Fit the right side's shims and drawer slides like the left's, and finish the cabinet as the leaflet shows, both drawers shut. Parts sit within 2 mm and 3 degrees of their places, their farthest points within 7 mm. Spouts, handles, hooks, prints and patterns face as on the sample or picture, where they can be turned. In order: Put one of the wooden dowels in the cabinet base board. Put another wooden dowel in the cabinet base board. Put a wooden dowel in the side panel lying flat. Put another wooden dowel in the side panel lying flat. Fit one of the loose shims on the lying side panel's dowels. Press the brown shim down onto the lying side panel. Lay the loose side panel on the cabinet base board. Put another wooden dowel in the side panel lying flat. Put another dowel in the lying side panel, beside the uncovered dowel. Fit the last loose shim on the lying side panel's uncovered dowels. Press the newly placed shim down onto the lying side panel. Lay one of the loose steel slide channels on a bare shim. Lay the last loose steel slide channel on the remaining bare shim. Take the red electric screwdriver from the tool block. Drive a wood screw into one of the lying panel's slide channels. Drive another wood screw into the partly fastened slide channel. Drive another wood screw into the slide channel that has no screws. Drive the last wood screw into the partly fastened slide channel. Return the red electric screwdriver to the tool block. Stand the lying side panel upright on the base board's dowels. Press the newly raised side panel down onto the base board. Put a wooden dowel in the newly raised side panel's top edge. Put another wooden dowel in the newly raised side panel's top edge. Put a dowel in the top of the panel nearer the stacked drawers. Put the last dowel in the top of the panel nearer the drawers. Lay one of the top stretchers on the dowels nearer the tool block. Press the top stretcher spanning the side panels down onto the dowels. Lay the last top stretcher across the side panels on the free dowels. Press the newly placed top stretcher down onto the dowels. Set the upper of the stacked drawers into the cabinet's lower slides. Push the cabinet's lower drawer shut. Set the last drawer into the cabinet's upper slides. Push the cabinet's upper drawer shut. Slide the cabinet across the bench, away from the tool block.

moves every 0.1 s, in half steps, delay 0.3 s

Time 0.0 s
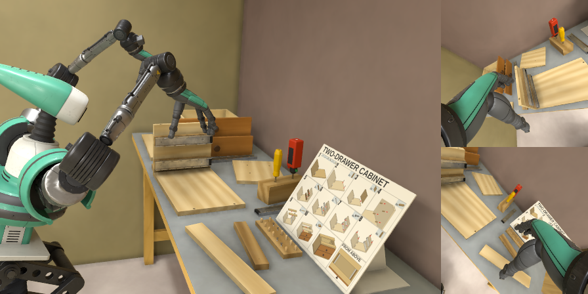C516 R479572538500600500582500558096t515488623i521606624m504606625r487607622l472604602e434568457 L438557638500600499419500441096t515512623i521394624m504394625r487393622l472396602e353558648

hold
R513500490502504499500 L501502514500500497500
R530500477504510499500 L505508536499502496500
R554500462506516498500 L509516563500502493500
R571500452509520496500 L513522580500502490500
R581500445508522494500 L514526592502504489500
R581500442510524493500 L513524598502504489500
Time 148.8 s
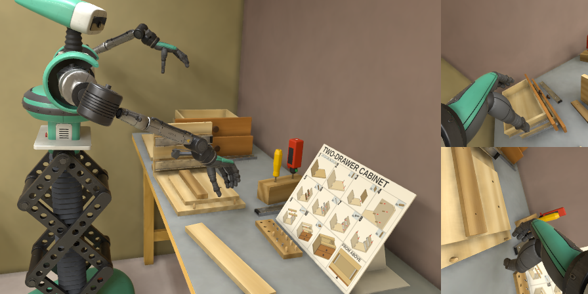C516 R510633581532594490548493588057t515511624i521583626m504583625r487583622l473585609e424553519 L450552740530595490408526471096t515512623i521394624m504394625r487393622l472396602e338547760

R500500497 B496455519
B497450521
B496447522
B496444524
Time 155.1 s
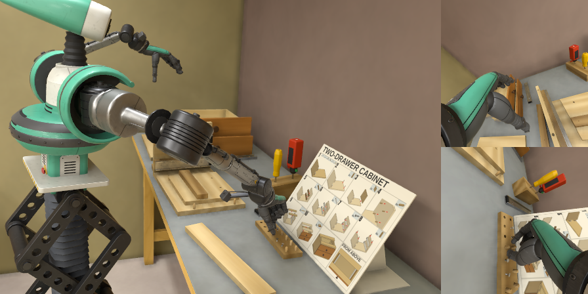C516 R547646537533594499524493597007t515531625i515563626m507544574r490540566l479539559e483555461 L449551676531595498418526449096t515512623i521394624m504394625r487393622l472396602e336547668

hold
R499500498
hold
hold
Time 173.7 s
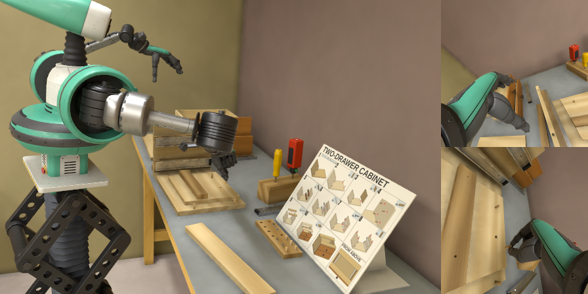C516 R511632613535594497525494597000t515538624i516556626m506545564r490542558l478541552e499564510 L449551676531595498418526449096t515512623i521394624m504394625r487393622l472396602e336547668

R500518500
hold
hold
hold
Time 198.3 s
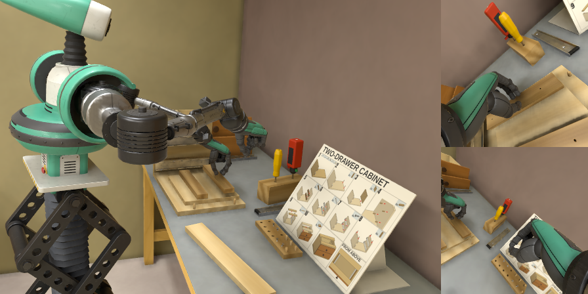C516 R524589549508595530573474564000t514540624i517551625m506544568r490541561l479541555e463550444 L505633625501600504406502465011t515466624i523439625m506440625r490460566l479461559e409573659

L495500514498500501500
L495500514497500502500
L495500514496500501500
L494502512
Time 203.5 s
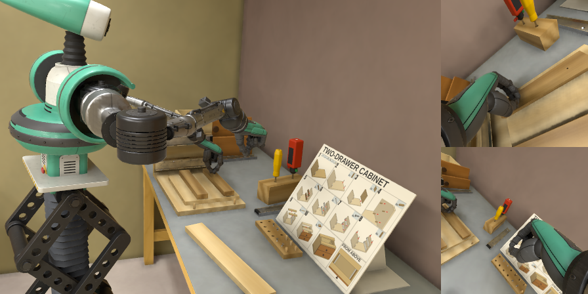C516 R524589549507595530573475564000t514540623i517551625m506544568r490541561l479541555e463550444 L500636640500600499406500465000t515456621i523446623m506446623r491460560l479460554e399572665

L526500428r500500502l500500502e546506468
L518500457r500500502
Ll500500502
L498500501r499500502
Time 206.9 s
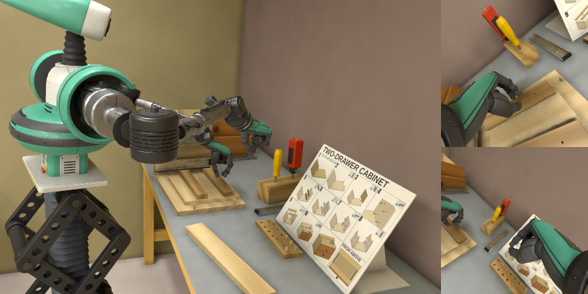C516 R531589556507595529577476559005t514532624i516560627m506544571r490541562l478540556e473550451 L507629621503600499407502464012t516467625i524439625m507440625r490460566l479461560e410573659

R548498554505534506500r500500502l500500501 L484420579496490485500
R528498534506536508500t501500500r500500502l500500501 L485420576496490485500
R516498521508538507500 L485418576499490486500
R510498517508538507500i500499499l501499501 L485418576499492486500
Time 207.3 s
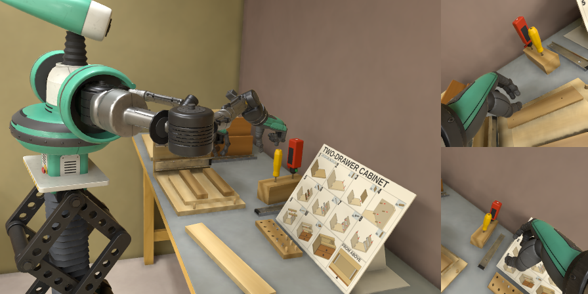C516 R545588570508595530588479542030t514516625i515578626m506544574r490541564l478540558e487551466 L504613637513599497410511458012t516467625i524439625m507440625r490460566l479461560e398567667

R509500518508536507500t500501500l501499501 L485420576499492486500e450470520
R509500518508536507500 L485424574499492486500e455470516
R510500517508536507500 L488436564500492487500
R510500517508536507500 L491452549500494490500
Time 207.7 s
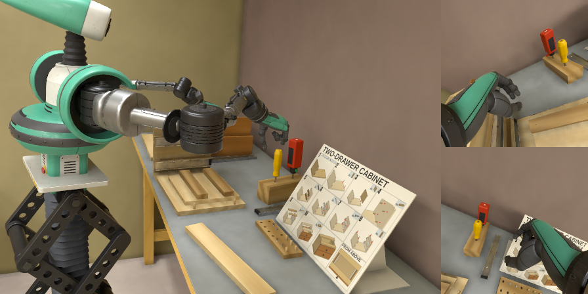C516 R548588574511594533597482516029t515516625i515577625m506544574r491541566l479539559e491552473 L501596653524597498415520452012t516467625i524439625m507440625r490460566l479461560e388561672

R509500518509536506500 L496472528
R508500517509536506500e515496541
R508500517509536506500 L500498500
R510500517511536504500
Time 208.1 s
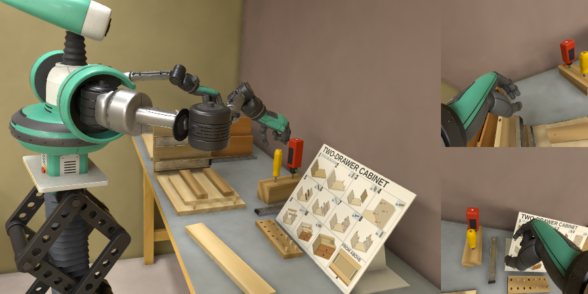C516 R550588578516592535599487490029t515517625i515577625m506544574r491541566l479539559e495553481 L500586664531595499418526449012t516467625i524439625m507440625r490460566l479461560e382558674

R509502518510538503500
R509500518510538503500
R509500518511536502500
R508500517510536500500
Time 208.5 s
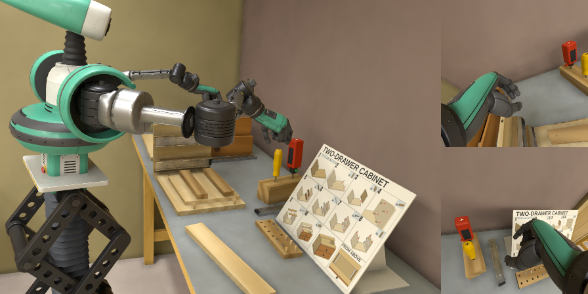C516 R553588582524590536591492460029t515517625i515577625m506544574r491541566l479539559e498553491 L500585664531595499418526449012t516467625i524439625m507440625r490460566l479461560e382558674

R508502517510536500500
R508510517510536500500e504504549
R506534515510536500500e502510546
R504562512509534498500e499524543
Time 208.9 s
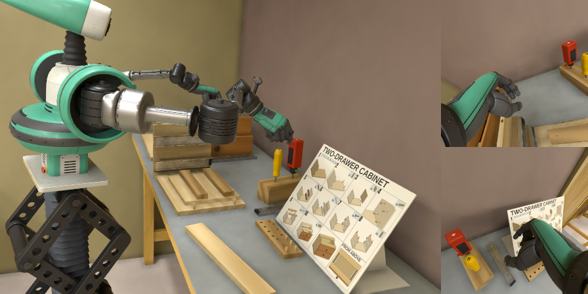C516 R554588585532588536580496440029t515517625i515577625m506544574r491541566l479539559e500555501 L500585664531595499418526449012t516467625i524439625m507440625r490460566l479461560e382558674

R501592504509530498500e496540535
R500608500508526497500e493548528
R499612498508524497500e490550527
R497614500506522498500e487552532
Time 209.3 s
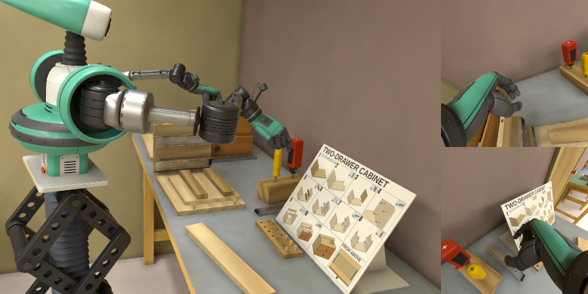C516 R556602587542585533561500421029t515517625i515577625m506544574r491541566l479539559e500559510 L500586664531595499418526449012t516467625i524439625m507440625r490460566l479461560e382558674

R496614501506522498500e483554538
R498614501506522498500e479552543
R515604506505520496500e477548552
R534588512505516496500e474538562
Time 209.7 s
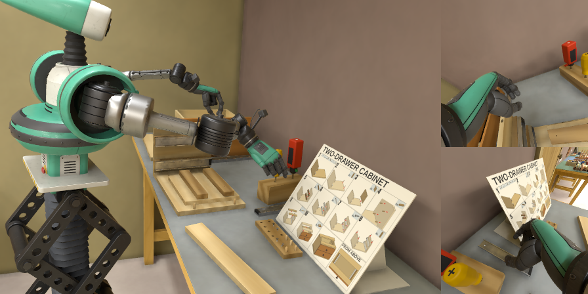C516 R556623587548582530549502413029t515517625i515577625m506544574r491541566l479539559e497570516 L500585664531595499418526449012t516467625i524439625m507440625r490460566l479461560e382558674

R542566513
R541542512500504500500
R528520507
hold
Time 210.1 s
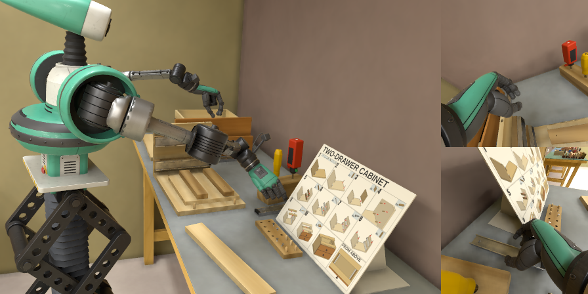C516 R564643589553580526539504408028t515517625i515577625m506544574r491541566l479539559e492578528 L500586664531595499418526449012t516467625i524439625m507440625r490460566l479461560e382558674

hold
hold
hold
R500500500
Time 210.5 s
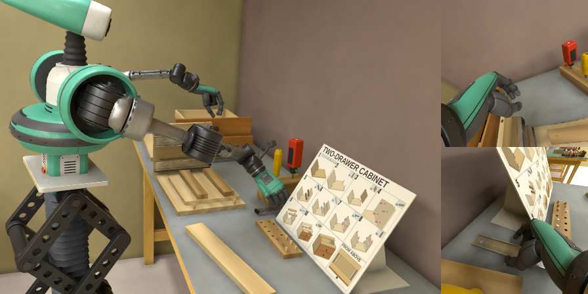C516 R566644590553581526538504408028t515517625i515577625m506544574r491541566l479539559e490579533 L500585664531595499418526449012t516467625i524439625m507440625r490460566l479461560e382558674

R500506500
R498516501502500499500
R498522501
R498522501
R498520501
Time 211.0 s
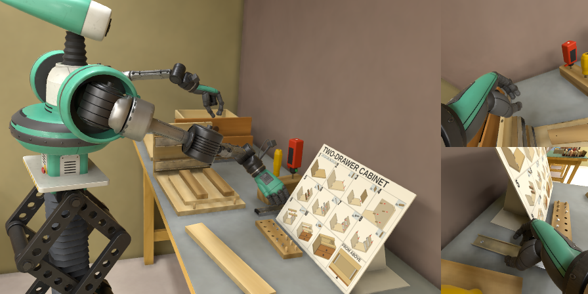C516 R566645590553581526539504408028t515517625i515577625m506544574r491541566l479539559e489580533 L500586664531595499418526449012t516467625i524439625m507440625r490460566l479461560e382558674

R500516500
R500510500
hold
hold
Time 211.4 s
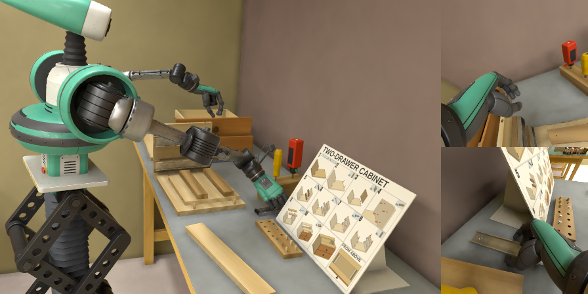C516 R566649590554580526539504408028t515517625i515577625m506544574r491541566l479539559e488582535 L500586664531595499418526449012t516467625i524439625m507440625r490460566l479461560e382558674

R500502500501500502500 L500500500
Ri499500501
hold
hold
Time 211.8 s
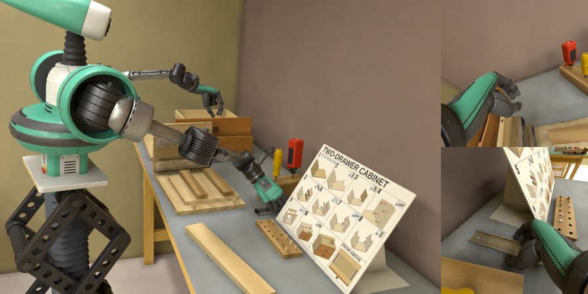C516 R566650590554580526539504408028t515517625i516577625m506544574r491541566l479539559e487582536 L499585664531595499418526449012t516467625i524439625m507440625r490460566l479461560e382558674

R500502500
R500500500
hold
hold
Ri499500499
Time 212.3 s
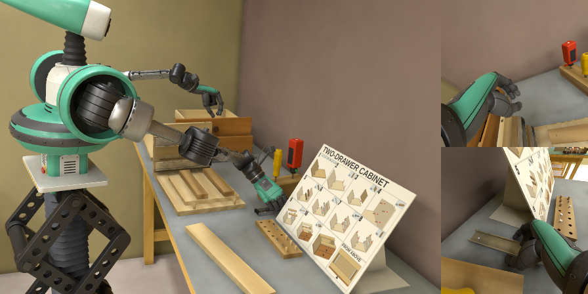C516 R566650590554580526539504408028t515517625i515577626m506544574r491541566l479539559e487582535 L499586664531595499418526449012t516467625i524439625m507440625r490460566l479461560e382558674

hold
Rt500505500i500494500
Ri500495500
Rt500505500i500495500
Rt500505500i500494500
Rt500501500
Rt500499500i500497500
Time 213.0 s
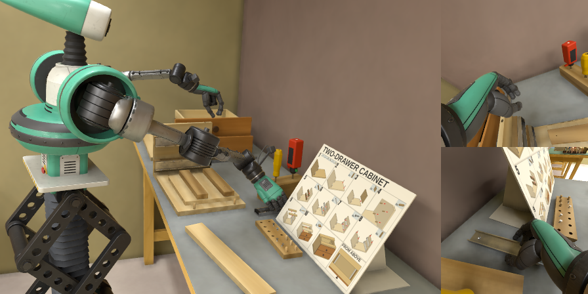C516 R566650590553580527539505408022t515521625i515573625m506544574r491541566l479539559e488582535 L499586664531595499418526449012t516467625i524439625m507440625r490460566l479461560e382558674

Rt500509498i501491498m500500499l500500499
Rt501519495i502484495m500500497r499500497l500500497
Rt502522494i503481494
Rt501513497i501489497m500500497r500500497l501500497
Rt501510498i501491498m500500497r500500497l501501498
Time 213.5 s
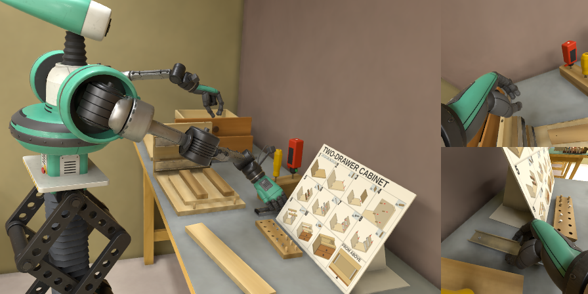C516 R566650590553580527539505408019t515523624i515569625m506544573r490541566l479539559e488582535 L499586664531595499418526449012t516467625i524439625m507440625r490460566l479461560e382558674

Rm500500497l501501498
Rm500500497r500500497l500500498
Rm500500497l500500498
Rm500500497r500501497l500500498
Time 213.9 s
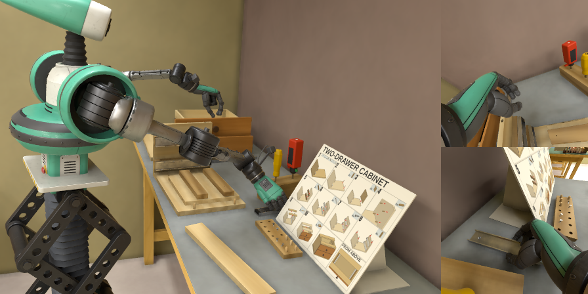C516 R566650590553580527539505408018t515523624i515570625m507544568r490540561l479540555e488582535 L499586664531595499418526449012t516467625i524439625m507440625r490460566l479461560e382558674

R500492500
R500478500m500501497r500501498l500501498
R500458500
R502440499t502512497i502488497r500501499
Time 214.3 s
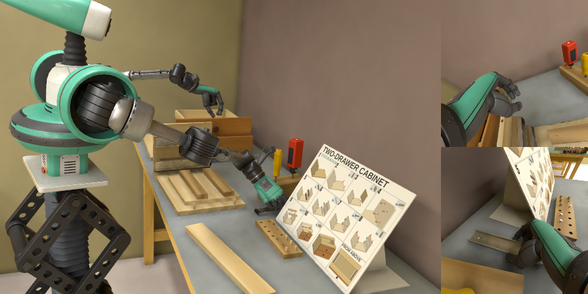C516 R566649590553580527539505408018t515523624i515570625m507544565r490541558l479540552e488582535 L500586664531595499418526449012t516467625i524439625m507440625r490460566l479461560e382558674

R500422500t501511498i501489498l500501499e525464474
R501406502t502513497i502487497r499501499e525456474
R501394502t502516496i502484496r499501499e524454475
R503390500t502518496i503482495e520456477
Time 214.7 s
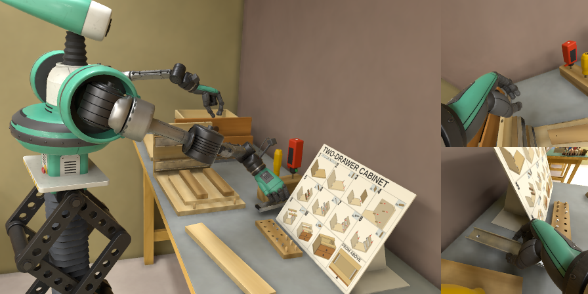C516 R566639590553580527538505408019t515524624i515570625m507545563r490542557l478541551e492577530 L500586664531595499418526449012t516467625i524439625m507440625r490460566l479461560e382558674

R500386500499498498500t502520495i503480494e519454478
R493388500499496498500t502522494i503478493e516454475
R477392500500490500500e516458465
R459404498500482500500e515464449
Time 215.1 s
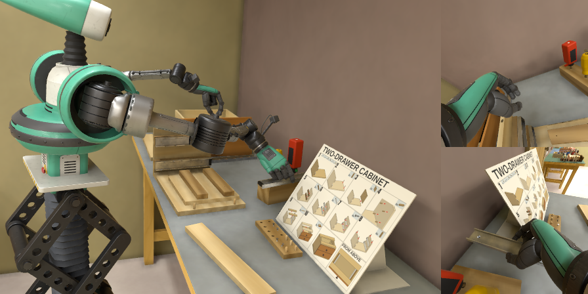C516 R566614591553580527539504408018t515524624i516570625m507545563r490543556l478542550e496568525 L500586664531595499418526449012t516467625i524439625m507440625r490460566l479461560e382558674

R440426497500472500500e513472440
R429454495500466500500e508486434
R422480496500464500500e505494439
R420494497500464500500e501498442
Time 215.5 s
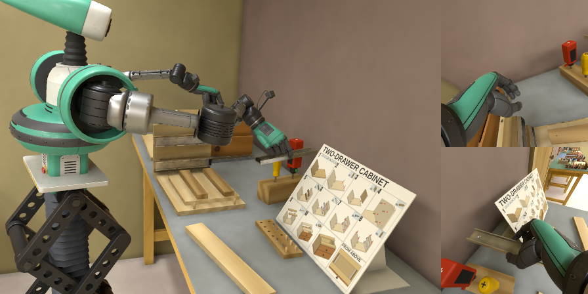C516 R558598591550580533550505414018t515524624i515569625m507545563r490543556l478542550e499560516 L500586664531595499418526449012t516467625i524439625m507440625r490460566l479461560e382558674

R420498497500462500500e498500444
R420500497498462501500e496500448
R422498499498462501500e495498454
R426500501500464500500e495500459
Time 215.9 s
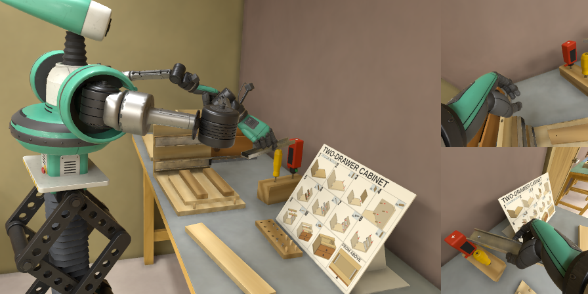C516 R539595590538580546573504432018t515524624i515569625m507545563r490543556l478542550e500559504 L500586664531595499418526449012t516467625i524439625m507440625r490460566l479461560e382558674

R433500507500464500500e495500466
R441500514500462500500e495498474
R448500524498462501500e498496484
R456498531500464500500
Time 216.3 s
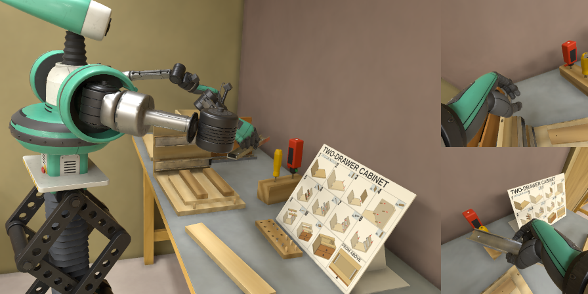C516 R526595591527581553586504450018t515524624i515569625m507545563r490543556l478542550e499559495 L499585664531595499418526449012t516467625i524439625m507440625r490460566l479461560e382558674

R464496539500464500500
R473498545500462500500
R478498551500462500500
R479498553500464500500
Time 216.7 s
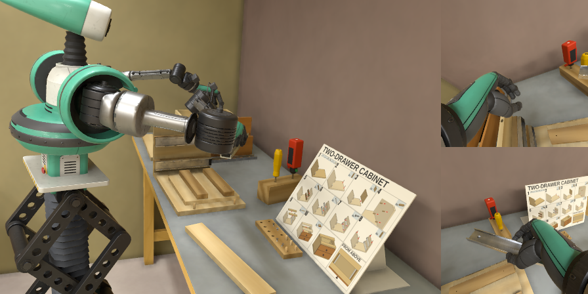C516 R515596599510581557597503478018t515524624i515569625m507545563r490543556l478542550e498559493 L500586664531595499418526449012t516467625i524439625m507440625r490460566l479461560e382558674

R481498554500464500500
R483500555500464500500e504496522
R482506556500464500500e504496525
R482514556500464500500e503502528
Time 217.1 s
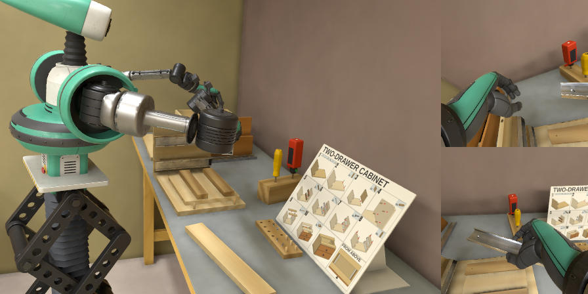C516 R511596609497582558600504501018t515524624i515569625m507545563r490543556l478542550e499560497 L500586664531595499418526449012t516467625i524439625m507440625r490460566l479461560e382558674

R484538552501466502500e500514527
R487568542503472500500e498530527
R492592529502482499500e494540519
R495604514500492500500e492544516
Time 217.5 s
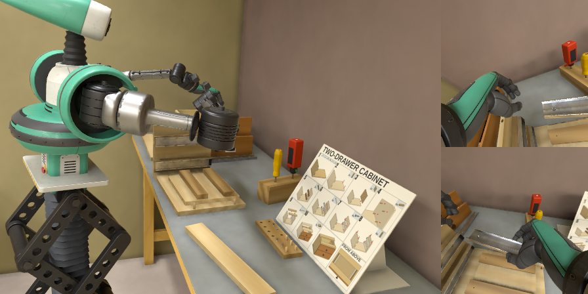C516 R507600621482582555596504526018t515524624i515569625m507545563r490543556l478542550e499560503 L499586664531595499418526449012t516467625i524439625m507440625r490460566l479461560e382558674

R497598502
R499584498
R499566498
R499548498
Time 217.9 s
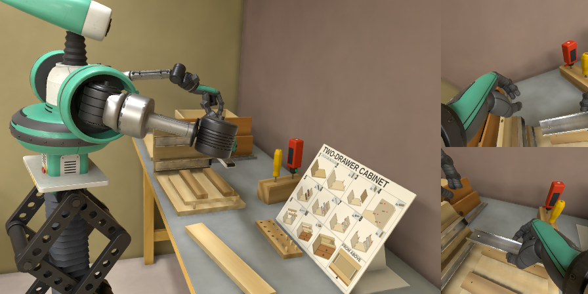C516 R506620625477582553594504535018t515524624i515569625m507545563r490543556l478542550e498569506 L500586664531595499418526449012t516467625i524439625m507440625r490460566l479461560e382558674

R499530498500500500500
R499514498t503522494
R500502500
hold
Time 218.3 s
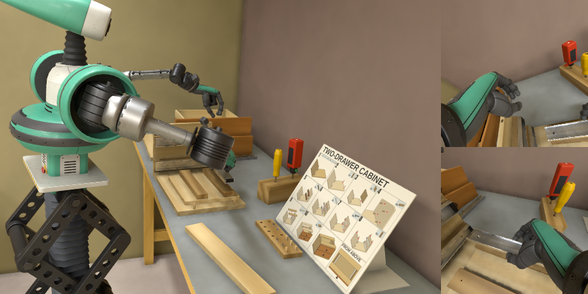C516 R506631624477582553594504535018t515524624i515569625m507545563r490543556l478542550e496575507 L500586664531595499418526449012t516467625i524439625m507440625r490460566l479461560e382558674

hold
hold
R502504499498500501500
R502512499497500502500
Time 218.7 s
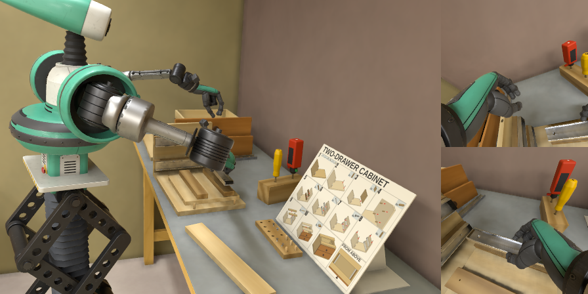C516 R506631625477582553594504535018t515524624i515569625m507545563r490543556l478542550e496575507 L500586664531595499418526449012t516467625i524439625m507440625r490460566l479461560e382558674

R502516499495500504500e503494510
R502518499494500505500
R502516499492500503500
R502516499494500502500
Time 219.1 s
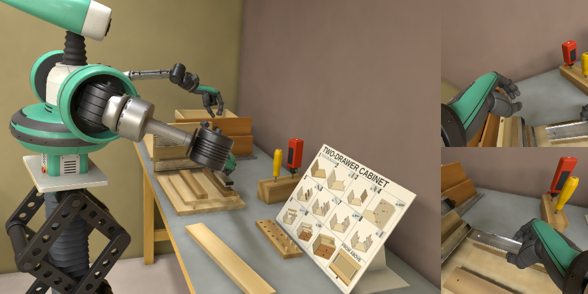C516 R506634624476582551594506534018t515524624i515569625m507545563r490543556l478542550e496575508 L500586664531595499418526449012t516467625i524439625m507440625r490460566l479461560e382558674

R502514499495500504500
R500514500495500504500
hold
hold
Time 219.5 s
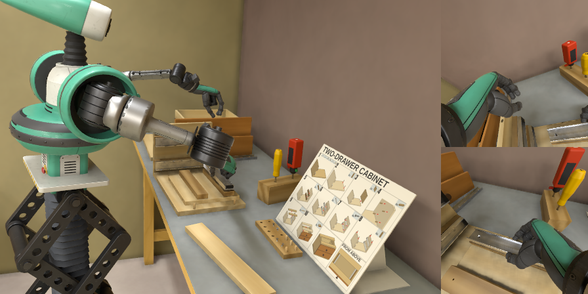C516 R507637624473584548594510534018t515524624i515569625m507545563r490543556l478542550e496575510 L500586664531595499418526449012t516467625i524439625m507440625r490460566l479461560e382558674

hold
Rt501511498i501489498
Rt499500500i500499500
R500500500t500499500i500501500
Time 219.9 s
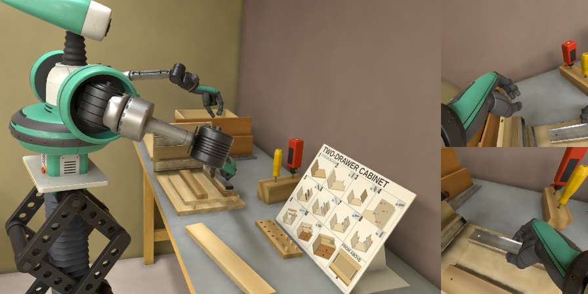C516 R507638624473584547593511534018t515524624i515569625m507545563r490543556l478542550e496575511 L499586664531595499418526449012t516467625i524439625m507440625r490460566l479461560e382558674

Rt500499500i500502500
Rt501499500i500502500
Rt500498500i500503500
Rt500493500i500506500m500499504r500499504l500499503
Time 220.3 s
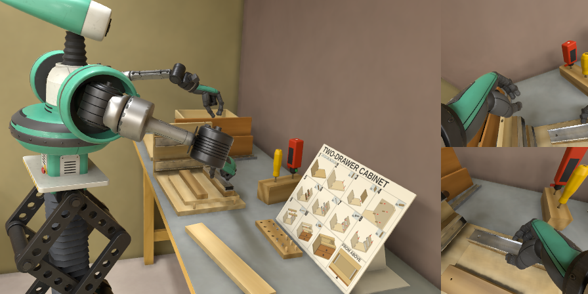C516 R507638624473584547593511534022t515521625i515572625m507545563r490543556l478542550e496575511 L499586664531595499418526449012t516467625i524439625m507440625r490460566l479461560e382558674

Rt500494500m500499506
Rm500500506r501497504l501498506
Rt500499500m500500506r500499505l501499503
R500496500m500500505r500499505l501498503
R500478500r500501503l501499503
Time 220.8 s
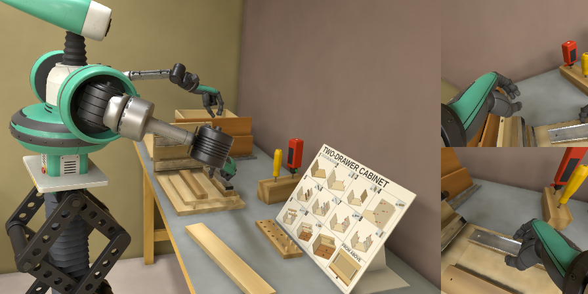C516 R507638624473584547593511534030t515516625i515577625m507544568r490542559l478541553e496575511 L499586664531595499418526449012t516467625i524439625m507440625r490460566l479461560e382558674

R499454498m500500502r500500502
R497432500r500500502
R498416501l500500501e511460492
R500406500e512452493
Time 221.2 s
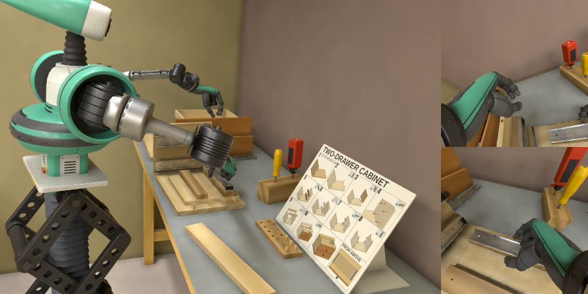C516 R507635624473584547593511534031t515515625i515578625m507544573r490540564l479539558e497573510 L500586664531595499418526449012t516467625i524439625m507440625r490460566l479461560e382558674

R500402500e511452494
R498402501e508456497
R500400503e506458498
R498404501e504460499
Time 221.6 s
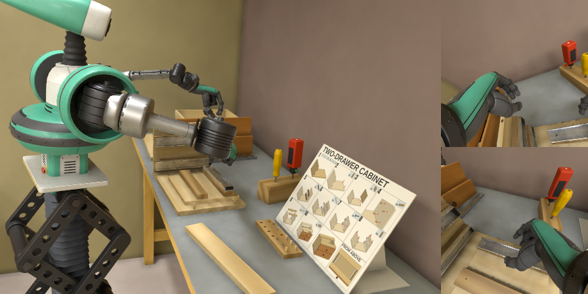C516 R506616624473584547593511534031t515515625i515578625m507544574r490540566l479539559e499564509 L499586664531595499418526449012t516467625i524439625m507440625r490460566l479461560e382558674

R500412500e504462499
R500424500
R498442501
R498466501
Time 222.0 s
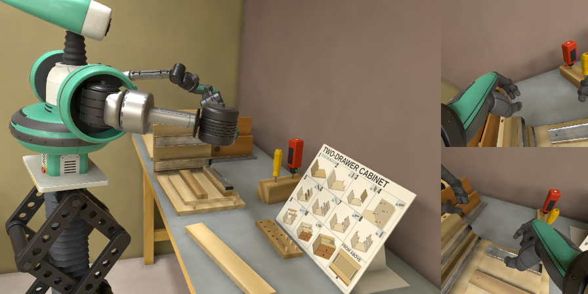C516 R506596625473584547593511534031t515515625i515578625m507544574r490540566l479539559e500556508 L499586664531595499418526449012t516467625i524439625m507440625r490460566l479461560e382558674

R500488500
hold
hold
hold
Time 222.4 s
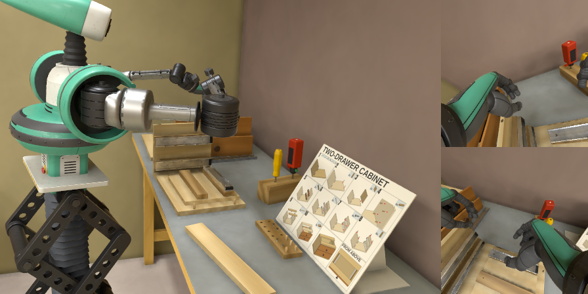C516 R506588625473584547593512534031t515515625i515578625m507544574r490540566l479539559e500553509 L499586664531595499418526449012t516467625i524439625m507440625r490460566l479461560e382558674

B503505505
B508514515
R498500504 B514525526
B519534536
B523543544
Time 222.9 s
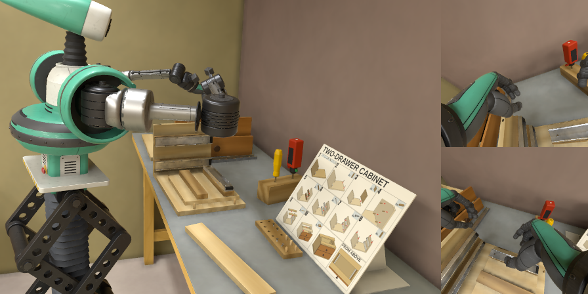C516 R505587628472584547593511536031t515515625i515578625m507544574r490540566l479539559e501553513 L498585667531595500419526447012t516467625i524439625m507440625r490460566l479461560e380558676

B527551552
L497500502499500498500 B529557558
B531560562
B531561563
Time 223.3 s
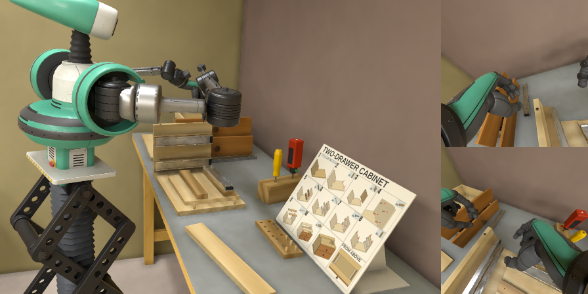C516 R493588661466584543588512546031t515515625i515578625m507544574r490540566l479539559e503553545 L481586699531595503426526438012t516467625i524439625m507440625r490460566l479461560e363558693

B531561563
B530560562
B529556558
B526550552
